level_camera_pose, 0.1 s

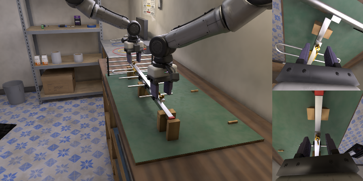R 92 325 701, 1 100 0, -89 0 -45, 45. L -13 325 1127, 0 100 1, 91 0 41, 45. Base. Camera 463, 0 41 91, 100 0 0
R523581425501600500411500455045 L497581532500600501591500541045 B500500500

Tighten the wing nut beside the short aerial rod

R523581425501600500411500455005 L497581532500600501591500541005
